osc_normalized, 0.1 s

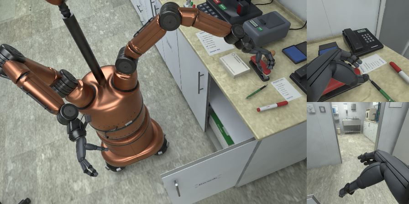R 530 -63 1049, 48 60 -64, 81 -58 7, 81, tips 13 -10 103, 18 89 104, 3 90 105, -11 90 102. L 370 749 990, 72 -7 -69, -9 -100 0, 30, tips 13 -18 104, 18 -61 105, 3 -61 105, -12 -60 102. Camera 921 136 1832, -58 7 -81, 33 93 -15

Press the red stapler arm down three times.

[0.000, 0.000, 0.000, 0.000, 0.000, 0.000, -1.00, 0.000, 0.000, 0.000, 0.000, 0.000, 0.000, 0.000, 0.000, 0.000, 0.000, 0.000, 0.000, 0.000, 0.001, -0.022, 0.000, 0.000, 0.000, 0.27, 0.000, 0.000, 0.000, 0.000, 0.000, 0.000, 0.000, 0.000, 0.000, 0.000, 0.000, 0.000]
